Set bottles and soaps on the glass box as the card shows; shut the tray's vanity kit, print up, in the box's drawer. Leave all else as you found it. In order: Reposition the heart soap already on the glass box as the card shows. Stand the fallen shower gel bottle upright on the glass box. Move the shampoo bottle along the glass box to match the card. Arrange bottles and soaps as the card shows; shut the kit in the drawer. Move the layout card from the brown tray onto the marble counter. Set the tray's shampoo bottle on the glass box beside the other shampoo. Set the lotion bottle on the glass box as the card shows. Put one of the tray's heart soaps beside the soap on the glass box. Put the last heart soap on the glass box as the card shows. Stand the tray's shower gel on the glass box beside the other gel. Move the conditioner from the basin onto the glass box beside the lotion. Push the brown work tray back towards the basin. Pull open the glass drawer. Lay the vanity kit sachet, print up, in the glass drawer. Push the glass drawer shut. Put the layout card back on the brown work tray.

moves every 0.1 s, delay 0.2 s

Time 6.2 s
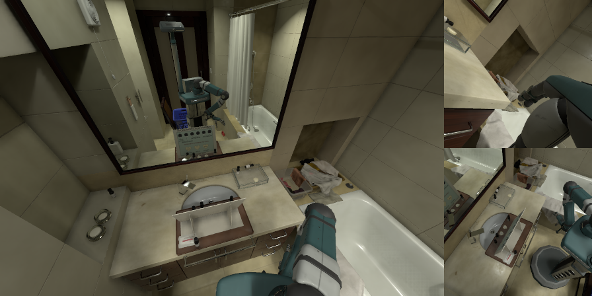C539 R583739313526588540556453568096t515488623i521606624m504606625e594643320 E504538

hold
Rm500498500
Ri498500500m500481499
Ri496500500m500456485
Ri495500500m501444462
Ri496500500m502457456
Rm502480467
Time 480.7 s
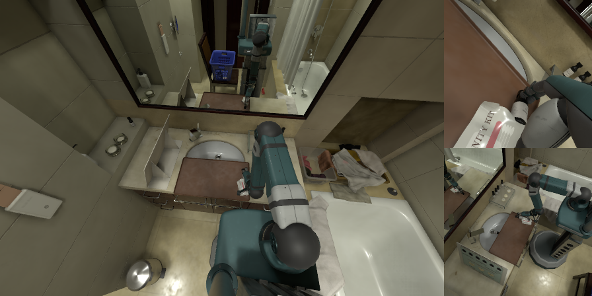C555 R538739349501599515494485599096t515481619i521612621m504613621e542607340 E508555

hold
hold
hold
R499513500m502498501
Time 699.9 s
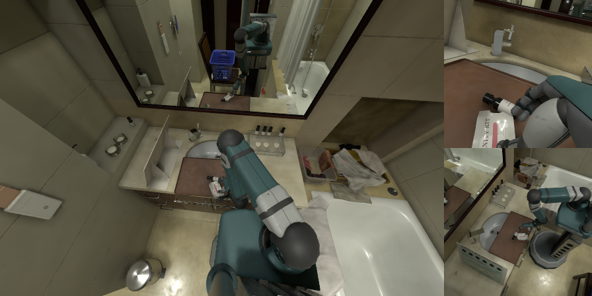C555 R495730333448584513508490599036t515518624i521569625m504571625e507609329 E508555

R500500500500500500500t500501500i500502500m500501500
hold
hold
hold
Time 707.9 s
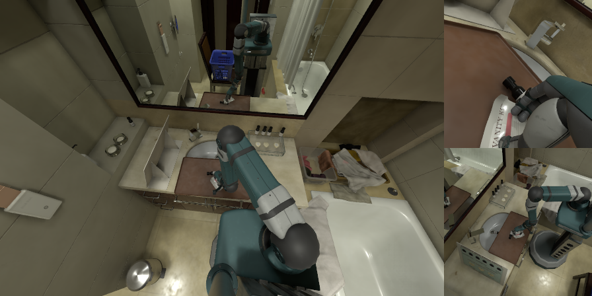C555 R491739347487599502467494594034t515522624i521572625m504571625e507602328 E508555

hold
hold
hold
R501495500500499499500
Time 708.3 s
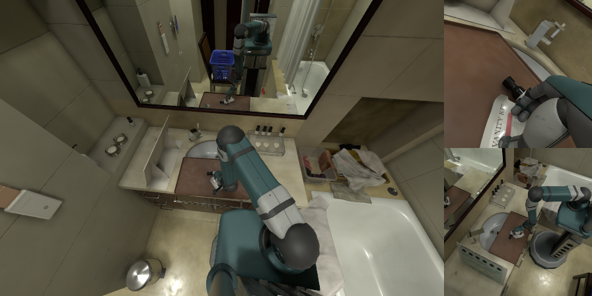C555 R491739347487599502467494594034t515522624i521572625m504571625e507602328 E508555

R501491501500498498500
R503493503500496496500t499500500
R505499505499494493500
R504505505499495494500
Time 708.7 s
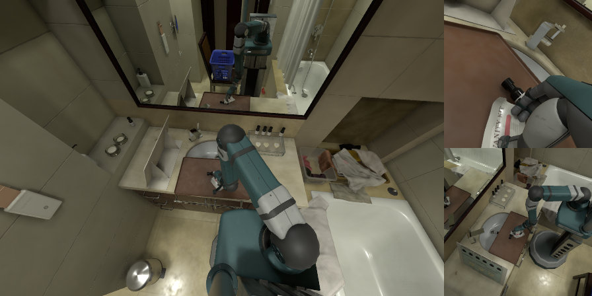C555 R492737347489599502465494593035t517522624i521572625m504572625e507599328 E508555

R502508503500497497500
R501507500500499499500
hold
hold
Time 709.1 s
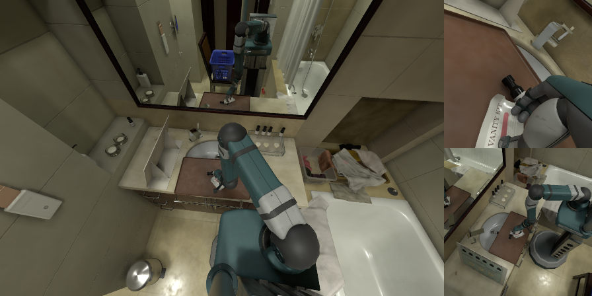C555 R493739348496600501459497591034t516522624i521571625m504571625e508600329 E508555

Rt499500500
R500503501
hold
R500504500t499501500
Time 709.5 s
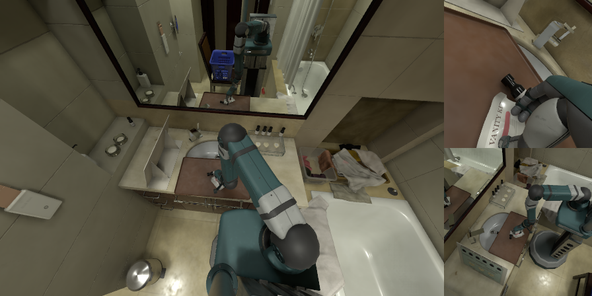C555 R493739348496600500459498591034t516522624i521571625m504571625e508599329 E508555

hold
hold
hold
Ri500501501
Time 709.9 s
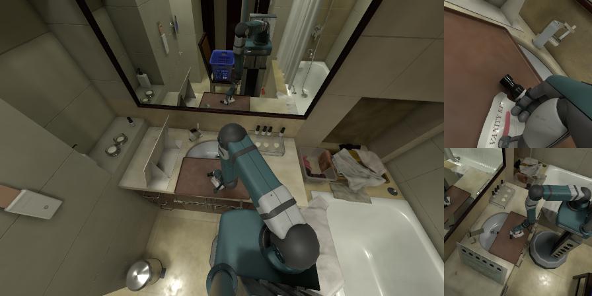C555 R493739349496600500459498591034t516522624i521571625m504571625e508600329 E508555

hold
Rt498501501
hold
hold
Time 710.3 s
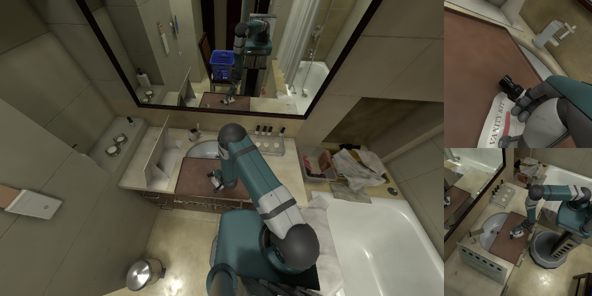C555 R493739349496600500459498591034t516522624i521571626m504571625e508600329 E508555

Rt498501500
hold
hold
Rt499502499i500493499m500495500
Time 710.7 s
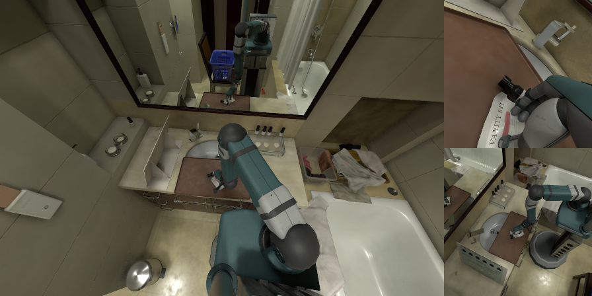C555 R493739349496600500459498591033t516522625i521571626m504571625e508599329 E508555

hold
Ri500494500m500495500
Rt499500500i500496500m500495500
Rt499500500i500496500m500495500
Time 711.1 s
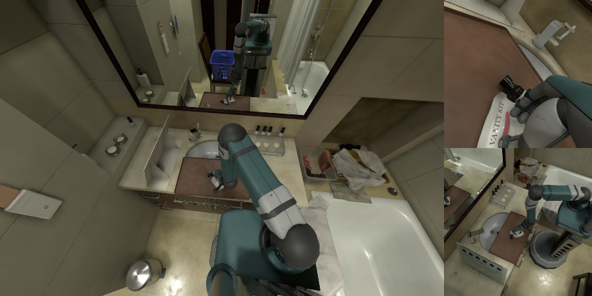C555 R493739348496600500459498591029t516522624i521566625m504567625e508600329 E508555

R500504501i500495500m500495500
R500505500i500495500m500495500
Ri500495500m500494500
Ri500494500m500494500
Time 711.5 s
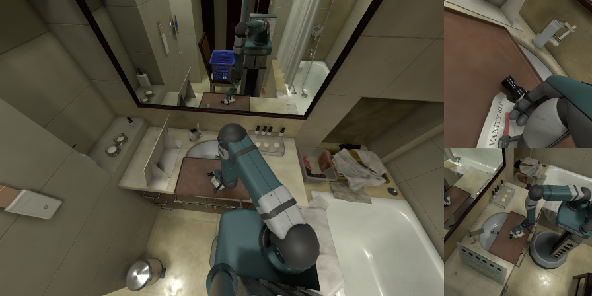C555 R493740349496600500459498591025t516521624i521561626m504562626e508600329 E508555

Ri500494499m500494499
R501504499i500493499m500493499
Ri500493499m500493499
Rm500494499
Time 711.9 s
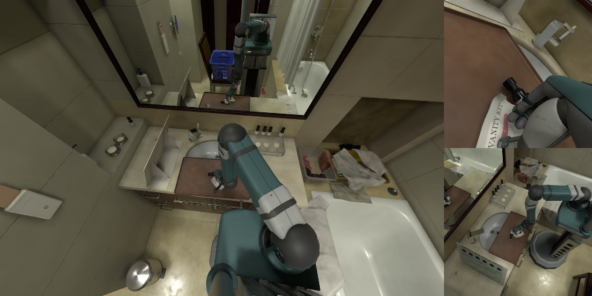C555 R493739349496600500459498591021t516520624i521557626m504557626e508600329 E508555

R500505499i500494499m500494499
Ri500494499m500494499
Ri500494499m500494500
R501505499t500516497i499491496m501495497
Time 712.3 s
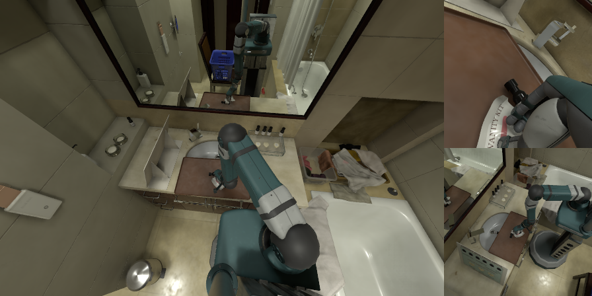C555 R493739349496600500459498591016t516520624i521552626m504552626e508600329 E508555

Rt502531492i498483492m501491494
Rt503543484i497478487m501487491
Rt503535485i498483490m501488493
Rt503535484i498482489m501487493
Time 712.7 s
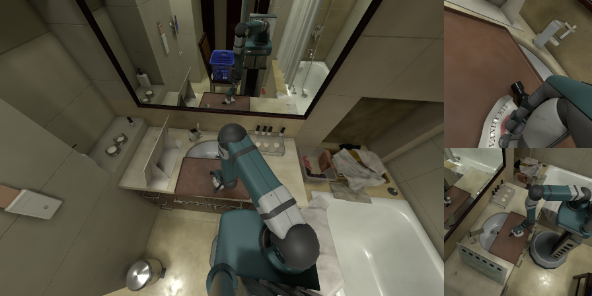C555 R493740348496600500459498591001t516529623i520542622m504548624e508600329 E508555

R500504501t504532485
Rt504533485i498484490
hold
Rm501487492
